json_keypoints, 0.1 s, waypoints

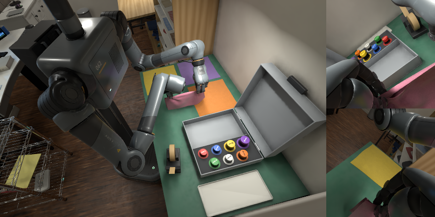R 312 111 908, 0 0 -100, -41 91 0, 0, tips 18 46 120, 25 60 125, 6 55 123, -14 43 56. L 459 177 908, -1 0 -100, -42 91 1, 0, tips 18 -46 121, 25 -60 125, 6 -54 123, -14 -43 56. Base. Camera 476 -449 1599, -22 55 -80, 97 19 -13
{"right": {"points": [312.1, 111.5, 1027.6, 315.9, 101.9, 907.6, 307.7, 120.2, 907.5], "thumb": [17.8, 46.0, 120.4], "index": [24.6, 59.6, 124.7], "middle": [5.6, 55.0, 123.1], "ring": [-13.6, 42.8, 56.0]}, "left": {"points": [460.1, 176.4, 1027.6, 454.8, 185.8, 907.6, 463.3, 167.7, 907.5], "thumb": [18.3, -45.8, 120.7], "index": [24.7, -60.4, 125.1], "middle": [5.6, -53.9, 123.0], "ring": [-13.6, -42.8, 56.2]}, "base": [0.0, 0.0, 0.000]}

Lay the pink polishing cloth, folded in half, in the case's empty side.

{"right": {"points": [326.6, 111.7, 1027.8, 330.9, 102.2, 907.8, 322.6, 120.4, 907.7], "thumb": [20.8, 68.9, 108.3], "index": [23.6, 41.7, 117.4], "middle": [5.6, 42.6, 116.3], "ring": [-13.3, 41.9, 57.0]}, "left": {"points": [474.7, 176.7, 1027.8, 469.6, 186.0, 907.9, 478.4, 168.1, 907.8], "thumb": [21.3, -69.0, 108.4], "index": [22.7, -41.9, 117.8], "middle": [5.6, -42.9, 116.7], "ring": [-13.4, -42.2, 56.7]}, "base": [-0.2, 0.0, 0.001]}
